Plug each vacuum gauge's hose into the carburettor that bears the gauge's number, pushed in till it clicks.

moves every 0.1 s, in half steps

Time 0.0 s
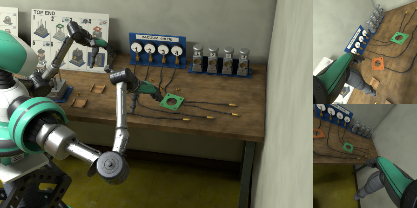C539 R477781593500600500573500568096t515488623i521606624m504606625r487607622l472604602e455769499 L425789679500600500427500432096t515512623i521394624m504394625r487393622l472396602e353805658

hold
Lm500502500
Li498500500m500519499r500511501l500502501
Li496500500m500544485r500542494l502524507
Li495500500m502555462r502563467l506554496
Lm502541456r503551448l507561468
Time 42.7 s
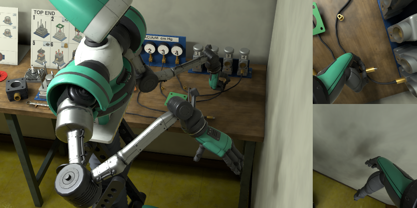C539 R534736474500600500597500476096t515488623i521606624m504606625r487607622l472604602e442723443 L570833686580559514560420500000t516462605i519446607m507455563r490458556l478458551e475782636

L503498516
hold
hold
hold
hold
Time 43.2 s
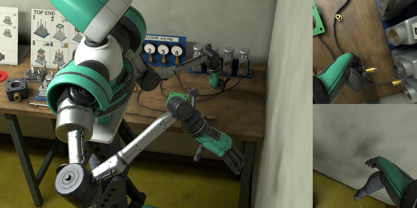C539 R534736474500600500597500476096t515488623i521606624m504606625r487607622l472604602e442723443 L570833688580559515559419501000t516462605i519446607m507455563r490458556l478458551e477781637

hold
L501498514494500502500
L504496530486502503500
L507496545482502503500
L507496547484502503500
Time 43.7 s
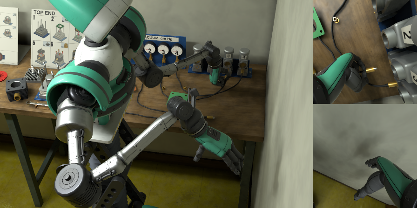C539 R534736474500600500597500476096t515488623i521606624m504606625r487607622l472604602e442723443 L571833693579561510561421507000t516462605i519446607m507455563r490458556l478458551e481779641

L507496543488500501500
L506496534494500502500
L504498524
L503498516
L501498512
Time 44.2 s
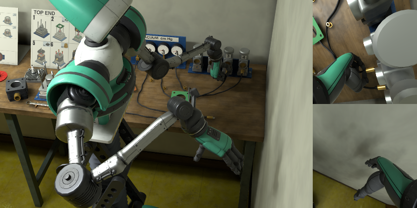C539 R534736474500600500597500476096t515488623i521606624m504606625r487607622l472604602e442723443 L573833701578562506562422511000t516462605i519446607m507455563r490458556l478458551e486775648

L501498510
L501498508
L503498508
L505496510
L505496512
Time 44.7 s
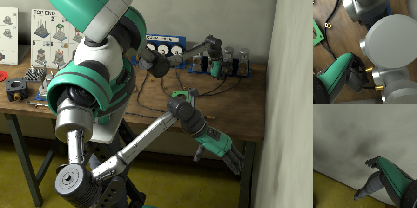C539 R534736474500600500597500476096t515488623i521606624m504606625r487607622l472604602e442723443 L573832702578563506562422511000t516462605i519446607m507455563r490458556l478458551e487773649

hold
hold
hold
L499496512492510497500
L499494516486520497500
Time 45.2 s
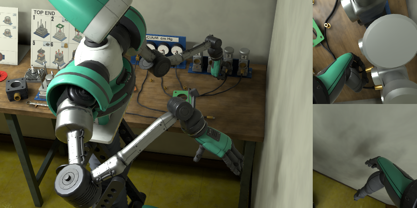C539 R534736474500600500597500476096t515488623i521606624m504606625r487607622l472604602e442723443 L573832703578562503562422512000t516462605i519446607m507455563r490458556l478458551e488773650

L503492520486520497500
L506492526490514497500
L508492531494508498500
L508492531
L508492525i506525481r500499499
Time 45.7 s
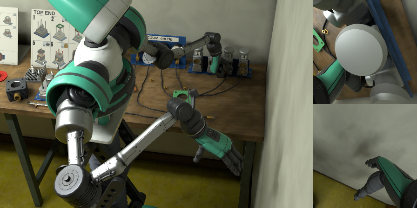C539 R534736474500600500597500476096t515488623i521606624m504606625r487607622l472604602e442723443 L574832704578561488562423512000t514460604i519445608m507455563r490458556l478458551e492767656

hold
L507490522
Li507527477
Lt506485493i506523477
Lt506486495i506522478
